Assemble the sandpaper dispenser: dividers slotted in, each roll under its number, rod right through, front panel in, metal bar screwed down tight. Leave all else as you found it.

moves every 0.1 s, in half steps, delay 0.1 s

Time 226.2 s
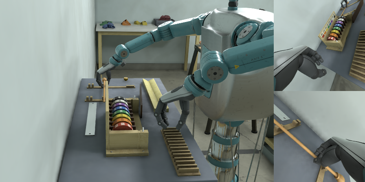C520 R455642668500600500401500489007t515535625i524556626m507556626e544564684 L529599456500600500591500459024t515473624i524434625m506433626e616526436

Rt500498500i499503500m500503500
Rt500497500i500503500m500503500
Rt500492499i500508499m500508499
Ri500509499m500509499
Ri500507500
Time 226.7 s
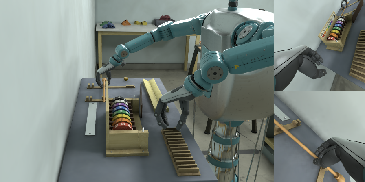C520 R455642668500600500401500489018t515529625i524562625m507562626e544564684 L529599456500600500591500459024t515473624i524434625m506433626e616526436

Rt500498500
hold
Rm499500500
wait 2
R500484500
R500468500
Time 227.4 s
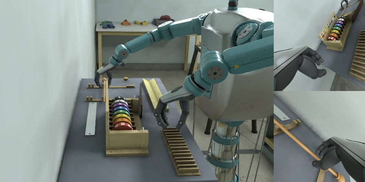C520 R456641668500600500401500489027t515526625i524568626m506568625e544564684 L529599456500600500591500459024t515473624i524434625m506433626e616526436

R501464502
R500470500
R500482500
hold
hold
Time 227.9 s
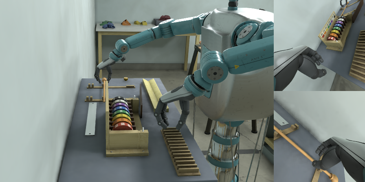C520 R456635668500600500401500489027t515526625i524568626m506568625e545561686 L529599456500600500591500459024t515473624i524434625m506433626e616526436

hold
R500516500500502500500
R501530502e491506492
R500534500
R500528500
R502520499
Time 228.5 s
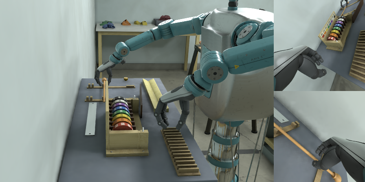C520 R455640668500600500400500490027t515526625i524568626m506568625e544563685 L529599456500600500591500459024t515473624i524434625m506433626e616526436

hold
hold
hold
Rt500506500i500494500m500495500
hold
Rt500506500i500494500m500495500
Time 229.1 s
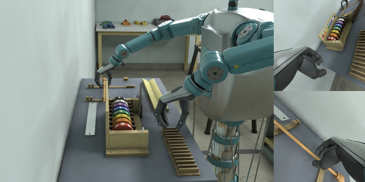C520 R456642668500600500400500490019t515530625i524564626m506564625e544563684 L529599456500600500591500459024t515473624i524434625m506433626e616526436

Rt500505500i500493500m500495500
Rt500505500i500494500m500495500
Rt500505500i500493500m500495500
Rt500505500i500493500m500495500
Rt500500499i500498499m500495500
